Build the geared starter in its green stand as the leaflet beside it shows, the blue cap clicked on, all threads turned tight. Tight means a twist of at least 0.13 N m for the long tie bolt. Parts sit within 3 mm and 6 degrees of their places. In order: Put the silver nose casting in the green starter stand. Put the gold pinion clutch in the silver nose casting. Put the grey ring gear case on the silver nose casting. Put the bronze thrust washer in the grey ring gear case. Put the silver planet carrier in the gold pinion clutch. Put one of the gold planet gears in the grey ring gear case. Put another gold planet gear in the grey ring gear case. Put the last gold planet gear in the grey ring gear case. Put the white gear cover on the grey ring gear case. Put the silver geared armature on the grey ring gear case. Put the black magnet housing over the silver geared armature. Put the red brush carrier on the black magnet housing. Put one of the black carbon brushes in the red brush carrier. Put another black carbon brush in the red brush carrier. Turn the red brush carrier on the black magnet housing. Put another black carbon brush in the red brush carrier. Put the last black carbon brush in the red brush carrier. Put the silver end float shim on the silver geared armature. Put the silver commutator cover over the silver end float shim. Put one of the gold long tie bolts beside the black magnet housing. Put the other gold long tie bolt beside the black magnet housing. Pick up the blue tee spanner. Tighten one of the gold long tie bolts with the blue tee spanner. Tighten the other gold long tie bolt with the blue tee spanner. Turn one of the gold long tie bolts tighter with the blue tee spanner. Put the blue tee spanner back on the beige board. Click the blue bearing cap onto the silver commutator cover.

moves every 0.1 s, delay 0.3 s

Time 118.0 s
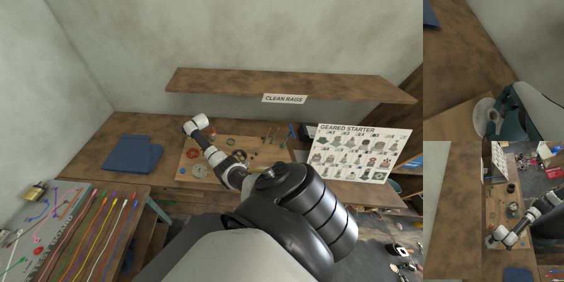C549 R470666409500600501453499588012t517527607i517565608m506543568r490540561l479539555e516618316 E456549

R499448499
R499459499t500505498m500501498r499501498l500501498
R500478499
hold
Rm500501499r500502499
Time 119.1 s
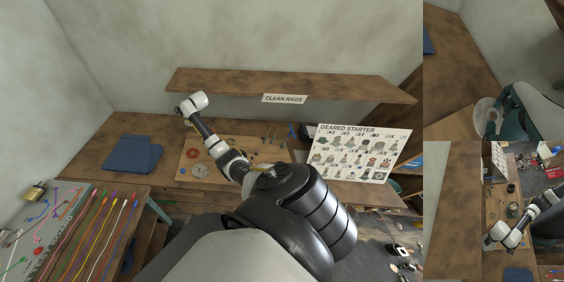C549 R470639409500600500453500588012t518528607i517565608m506545563r490543556l478541551e520614320 E456549

B458484437
R501497497 B460485439
B466488448
B477491464
B490496483
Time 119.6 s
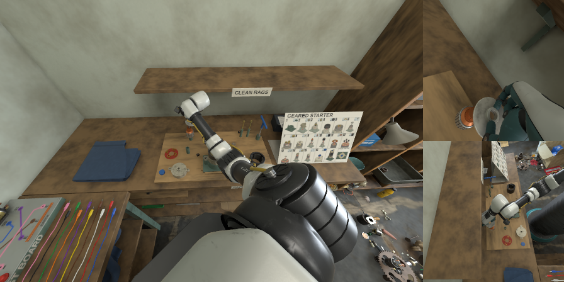C549 R471638409500600500453500588012t518528607i517565608m506545563r490543556l478541551e520614320 E456549

hold
hold
hold
hold
R504497497500500500500
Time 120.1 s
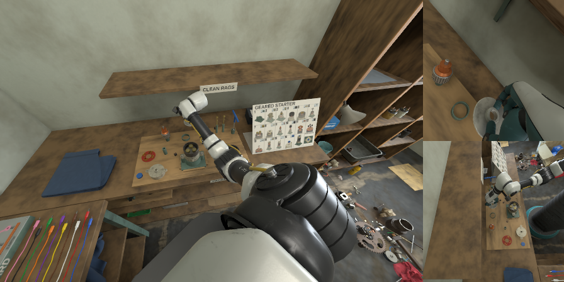C549 R468638410500600500453500588012t518528607i517565608m506545563r490543556l478541551e516614322 E456549

hold
hold
hold
R501499480
R505499461
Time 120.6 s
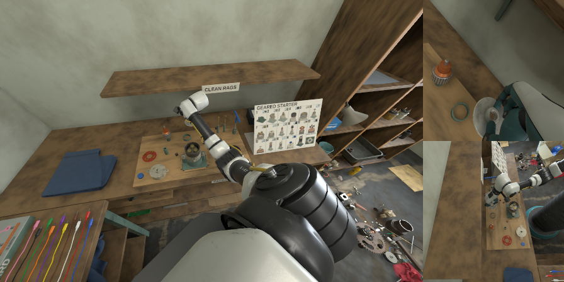C549 R470638409500600500453500588012t518528607i517565608m506545563r490543556l478541551e518614321 E456549

R507499448
R507498448500499500500
R506499449
R505500450
R504501451
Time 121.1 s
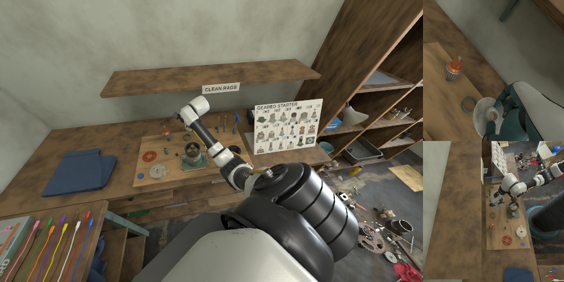C549 R472639397500600500453500588012t518528607i517565608m506545563r490543556l478541551e524620314 E456549

R505503453
R504509463
R503515475500499500500
R501512487
R500505495
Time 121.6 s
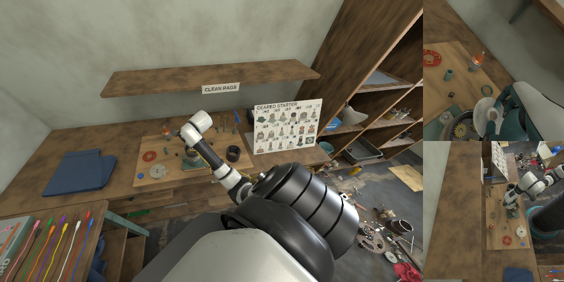C549 R475640373500600500453500588012t518528607i517565608m506545563r490543556l478541551e530630297 E456549

R499499499
hold
hold
hold
hold
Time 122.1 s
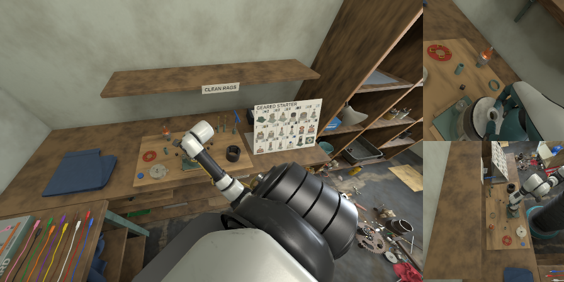C549 R476644367500600501452500588012t518528607i517565608m506545563r490543556l478541551e532632290 E456549

R499499499
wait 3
R499499501499500498500
R499500502499500497500
R499502502499500497500
R499505500
R499506499
R500506498
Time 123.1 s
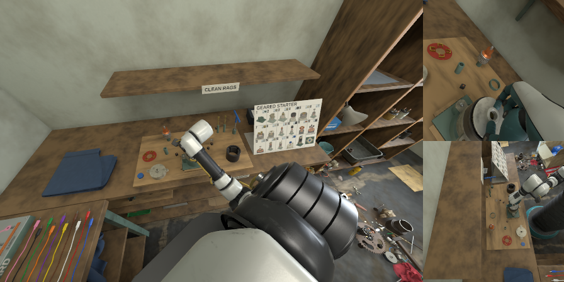C549 R475645367502600499452502588012t518528607i517565608m506545563r490543556l478541551e530632291 E456549

R500506498
hold
hold
R499501499499500499500
R500497499
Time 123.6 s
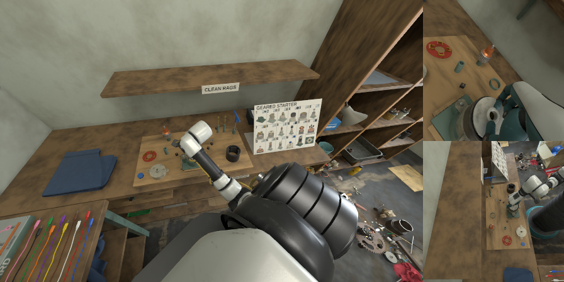C549 R475646368503600500452501588013t518528607i518565607m506545563r490543556l478541551e530632291 E456549

R500497499497500499500
R500497499495500500500
R499498499495500500500
R500500499
R499502499
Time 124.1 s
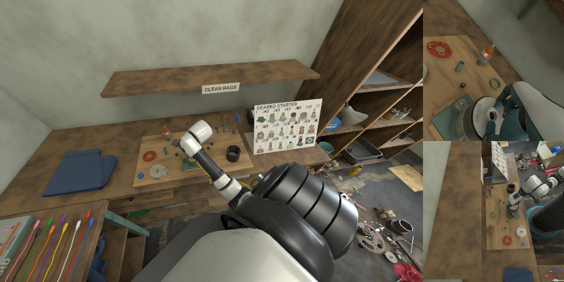C549 R476646368503600499452503588012t518528607i517565608m506545563r490543556l478541551e530632291 E456549

R499503499
R499504499
R499506499
hold
R499506500
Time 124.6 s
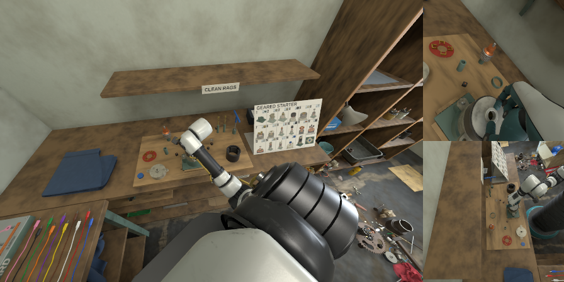C549 R475646368503600495452506587012t518528607i518564608m506545563r490543556l478541551e530631293 E456549

hold
hold
R499500499
R499495499
R499494500497500495500
R498494500495500492500
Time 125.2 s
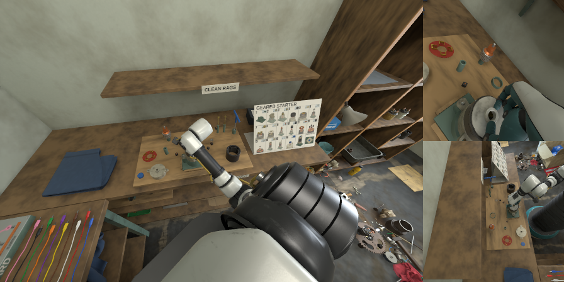C549 R475646368503600495452505587012t518527606i518564607m506545563r490543556l478541551e531631294 E456549

R498497499
R499499499
R501501499500500499500
R501503499
R500505499
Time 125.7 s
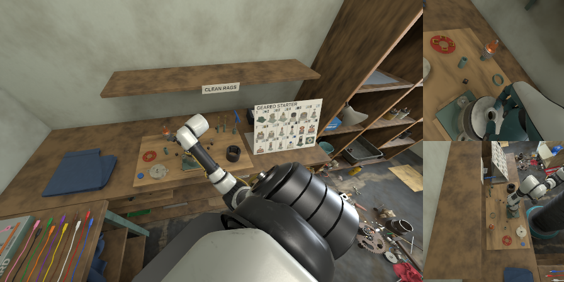C549 R476645367510599490452514587012t518528607i518564608m506545563r490543556l478541551e525630295 E456549

R499506499
hold
R499504498
hold
hold
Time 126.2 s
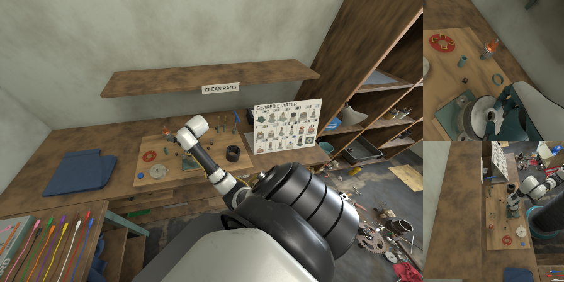C549 R476646368510599491452513587012t518527607i518563607m506545563r490543556l478541551e525631296 E456549

R500501498
R500498498
R499497500500500499500t500506496i501496499l500501500
R499496502502500499500
hold
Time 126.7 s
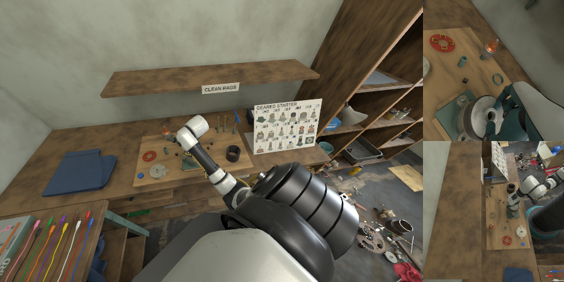C549 R476646368510599490452514587012t518527607i518564607m506545563r490543556l478541551e525631295 E456549

R499499501
R499500501
R499502501
R499502501
R498503501
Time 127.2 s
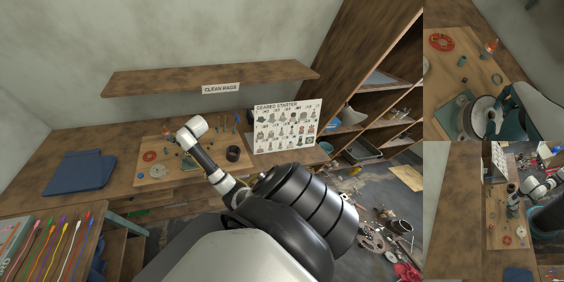C549 R476646368511599491452513587012t518528607i518564608m506545563r490543555l478542551e525631295 E456549

hold
hold
R499501501t500504498i500496499
Rt500501499i500499499
Rt500499500i500501500
Rt500496501i500503500
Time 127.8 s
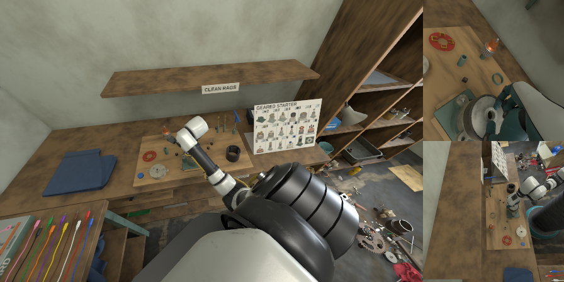C549 R476647368511599492452513587012t518528607i518564608m506545563r490543555l478542551e525631295 E456549

Rt500494501i500506500
hold
Rt499499499
hold
R499499499i499503501
R499493499
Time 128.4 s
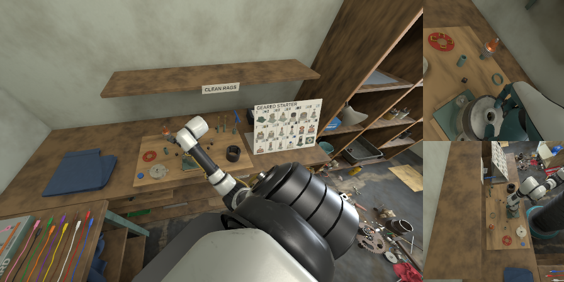C549 R476647368511599492453513587019t517523607i518568607m506545563r490543555l478542551e525631295 E456549

R499485500i499503502
R500480500i500501501m500499502r500499502l500499501
R500480499m500499506r500498504l500499503
R500487498i500499499m500498507r500497505l501498505
Rm500499507r500499506l501497504
R499498499m500500505l501499504
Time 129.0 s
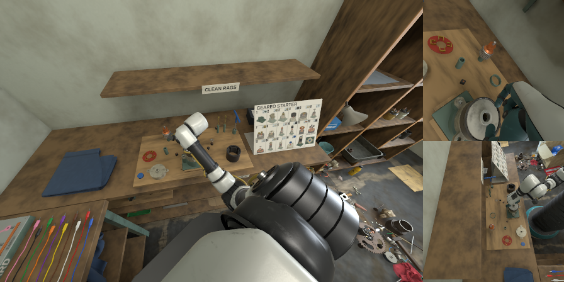C549 R476642368511599492453513587020t517523607i517571608m506545564r490542557l478542551e524630296 E456549

Rm500500504r500501503l501499504
Rr500500502l500500503
Rt500500501i500501502m500500502
Rt501495509i500508511m499501512
Rt502482516i501521517m498514534
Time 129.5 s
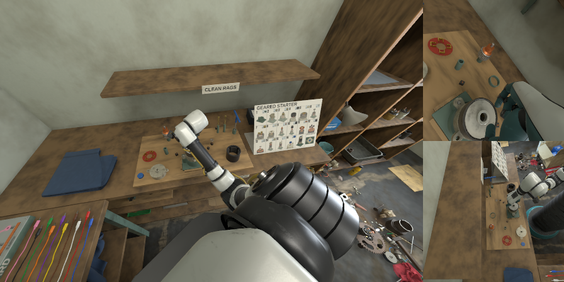C549 R476640368511599492453513587019t517523606i517571607m506543573r490541564l479539558e523629298 E456549

Rt499471515i503529513m499537546r500500501
Rt500472507i506524505m501557536
Rt498484501i506512500m502542517l501500500
Rt498493498m502527501
Rt498498499m500511499
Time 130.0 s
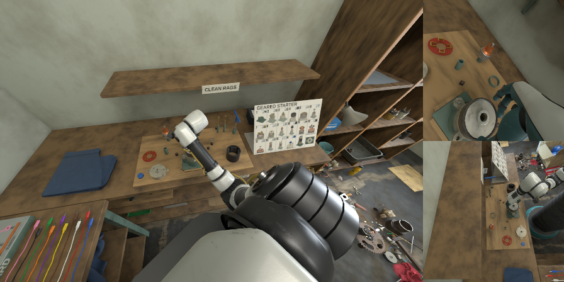C549 R476640368511599492453513587081t517495625i520602625m505579624r490541565l478539559e523629297 E456549

hold
R493496504t500511501i500486501m500488500
R483491513501498501500t500516501i500485501m500489500
R471490523501495502500t500515501i500488500m500489500
R464494529502494503500t500513500i500490500m500488500
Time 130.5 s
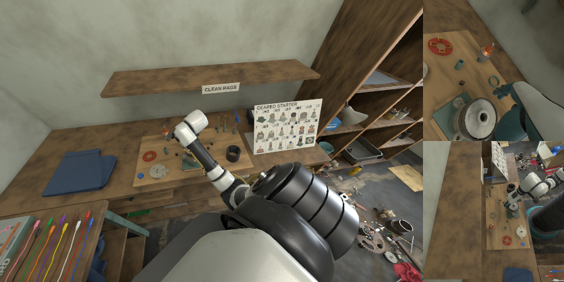C549 R475639369511599492453513587095t515491624i524601625m506602626r490541566l479539559e522629298 E456549

R460499532502494503500t500514500i500488500m500488500
R459501533502494504500t500512500i500489500m500488500
R459500533502493504500t500504500i500495500m500495500
R459500532503493504500t500502500i500496500m500494500
R460500532503494503500t500502500m500497499
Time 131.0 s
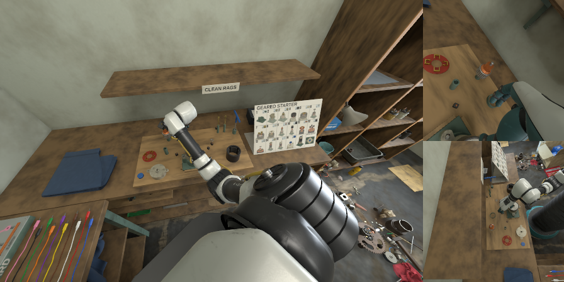C549 R460638382508599494445510583054t515513624i524581626m506583626r490541566l479539559e511624305 E456549

R460501532503494503500t501513498i500492499m500493498r500500498l500500498
R461500532502494504500t500504499i500497499m500497499r500499500l500501500
R464500529502494504500t500498500i500502500m500500501l500500501
R469500525502495503500m500502501
R481500515502497502500r500500501
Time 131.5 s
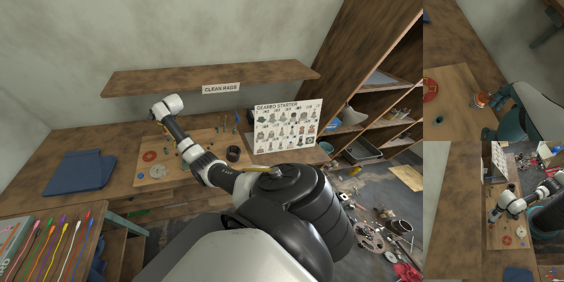C549 R439639398504600498435504576035t516523624i524572625m506574624r490541565l479539558e495611315 E456549

R493499505
hold
R501497498
hold
R500505498
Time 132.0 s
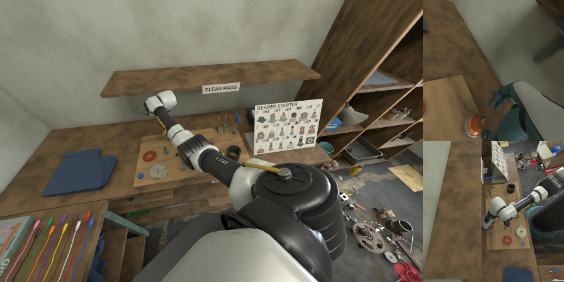C549 R429640407500600499431501572042t515519624i524576625m506576625r490540566l479539560e487596322 E456549

R501517497501500500500
R501525497
R501523497
R500515498
R500507498
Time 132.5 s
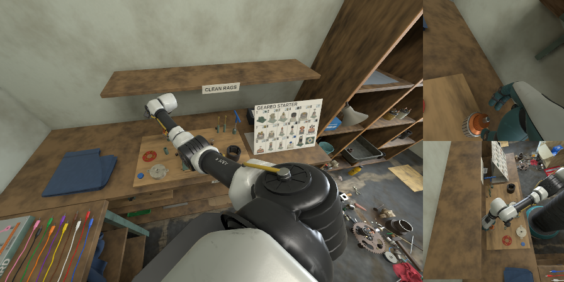C549 R429644407500600500431500572042t515518624i524576625m506576625r490540566l479539560e487597322 E456549

hold
hold
hold
hold
hold
R501497498
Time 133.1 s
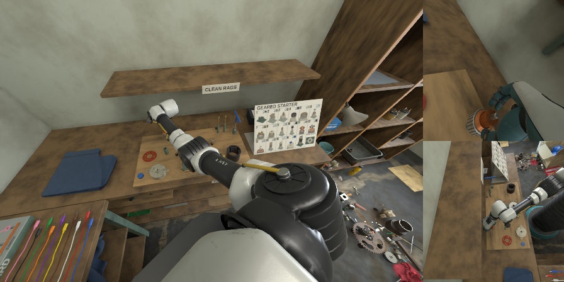C549 R429650407500600500431500572042t515518624i524576625m506576625r490540566l479539560e487598321 E456549

hold
hold
R501498498
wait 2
Rt500505500i500495500m500495500
hold
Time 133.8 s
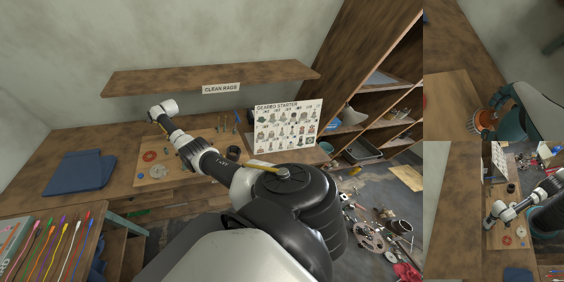C549 R429650407500600500431500572042t515518624i524576625m506576625r490540566l479539560e487598321 E456549

Rt500505500i500495500m500495500
Rt500504500i500495500m500495500
Ri500495500m500495500
Rt500503500i500495500m500495500
Rt500503500i500495500m500495500
Rt500504500i500495500m500495500
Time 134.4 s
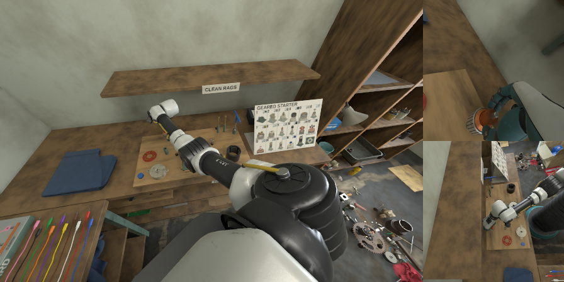C549 R429650407500600500431500572030t515524624i524570625m506569625r490540566l479539560e487598321 E456549

Rt499500500i500499500m500499500
Rt501513497i499493498m500494497r500501499l500500499
Rt502526491i498487495m500488494r500500497l501500497
Rt504534486i497482493m499484492
R500493498r500500497l501500497
R500484498i497482493m499483492r500500497l501500497
R500472498i497481493r500500497
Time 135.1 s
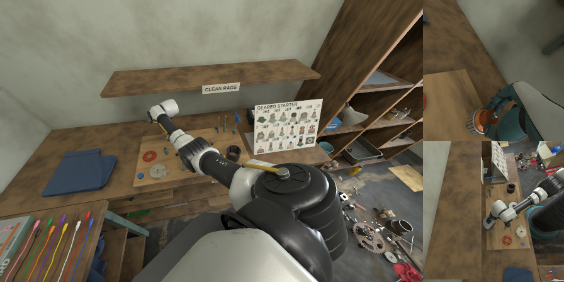C549 R429650407500600500431500572021t515528624i524564625m506563625r490540565l479539559e487598321 E456549

R499457499t503533486m500484493r500500497l500500498
R502448496
R507447492r500501497l500500498
R516455485
R526468476
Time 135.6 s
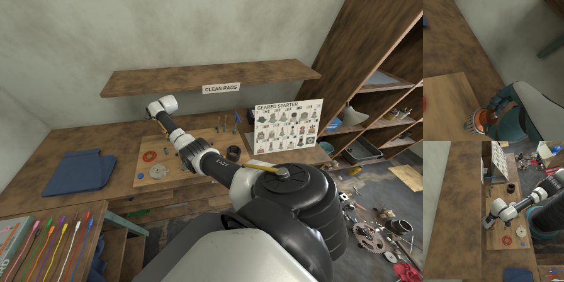C549 R430642406500600500431500573019t516529624i524564625m505562625r490540560l479539554e488599320 E456549

R534476468r499501499l500501499
R538480464
R540481463
R540482464r500501499l500501499
R539482464
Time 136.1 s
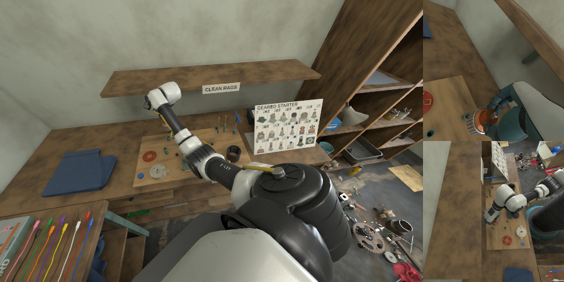C549 R439625398500600501431499573019t516529624i524564625m505562625r490541557l479539552e495607318 E456549

R538482464
R539482463
R540482463
R536488467
R529499473
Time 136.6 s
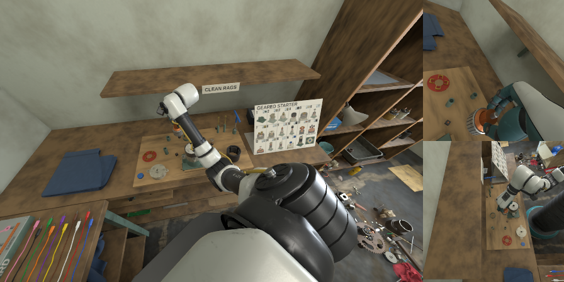C549 R461617379500600501431499573019t516529624i523564625m505562625r490542556l478541551e516620312 E456549

R518506481
R508504490
hold
hold
R499496499
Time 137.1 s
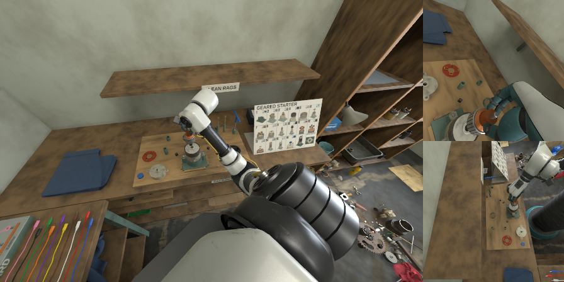C549 R474616367500600501431499573019t515529624i523564625m505562625r490542556l478541551e535622311 E456549

hold
R500496499
R500497500
R499498500
R499499500
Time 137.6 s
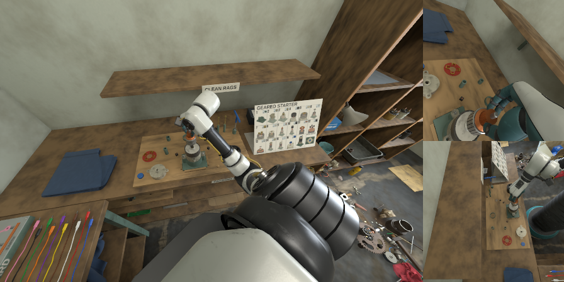C549 R475617366500600500431500572019t515529624i523564625m505562625r490542556l478541551e537622311 E456549

R499499499
hold
R500496498500500500500
hold
hold
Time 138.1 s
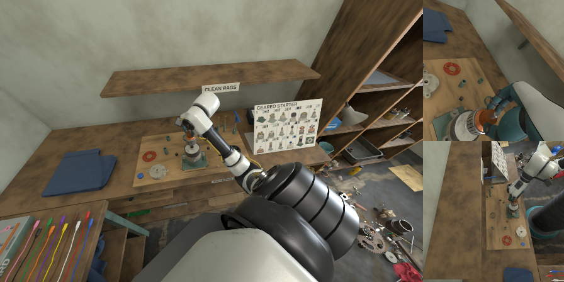C549 R475618367500600500431500572019t515529624i523564625m505562625r490542556l478541551e537622310 E456549

hold
hold
hold
R498495497t502533486r500501499l500501500
hold
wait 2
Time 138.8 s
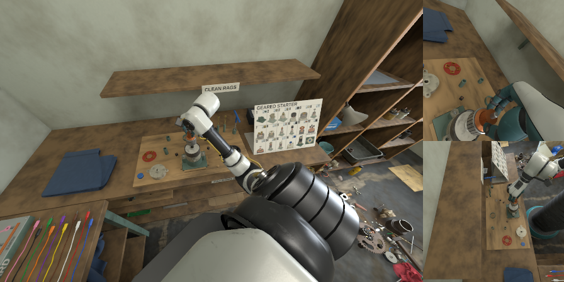C549 R475618367500600500431500572019t515529624i523564625m505562625r490542556l478541551e537622310 E456549

R500497499500500499500
R500498498
R499500498501500499500
R499502498
R499504498
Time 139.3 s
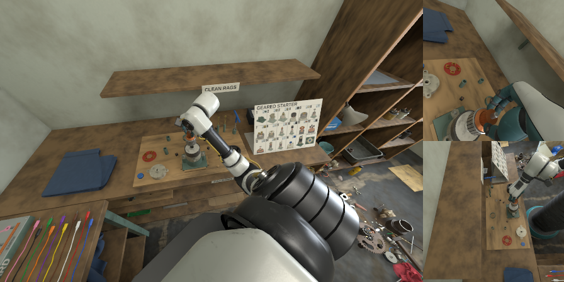C549 R475618367500600500431500572019t515529624i523564625m505562625r490543556l478542551e536623310 E456549

R500504498
R500505498
R500504498
R499504498
R499503498
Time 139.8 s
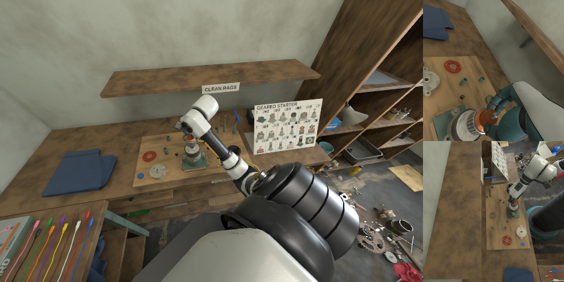C549 R475621367501600501431500572019t515529624i523564625m505562625r490543556l478542551e536624308 E456549

R500501498
R500498498
hold
hold
R499499499t501517495i499490497m500492497
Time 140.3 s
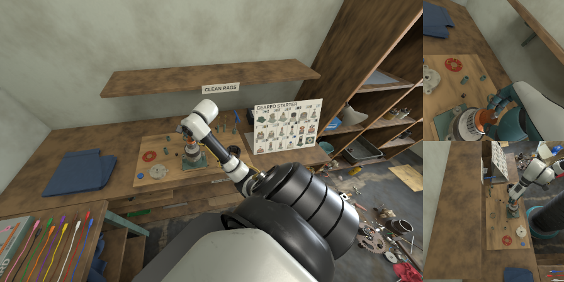C549 R475625367501600501431500572019t515529624i523564625m505562625r490543556l478542551e537625306 E456549

Rt501500500i500499500m500499500
Rt500498500i500502500m500502500
Rt500497500i499504500m500504500
Rt500493500i499509500m500509500r500499502l500499501
Ri500508500m501509500r500498506l500500503
Rt500497500i500503500m501505500r500499504l500499504
Rr500499503l501497504
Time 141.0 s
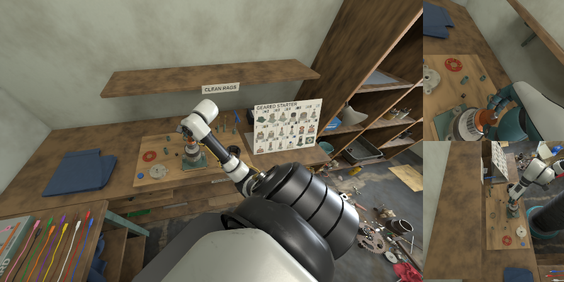C549 R475625367501600501431500572026t515525624i523567625m505566625r490543556l478542551e536625306 E456549

R500495498i500499500r500499505l501498505
R500488498
R499482499r500500504
R499480499l500500501
R499484499
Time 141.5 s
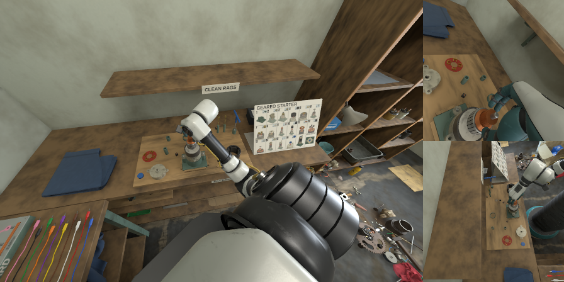C549 R475625367501600501431500572037t515521624i523572626m506572625r490540562l478539557e537625306 E456549

R499490499
hold
hold
hold
hold
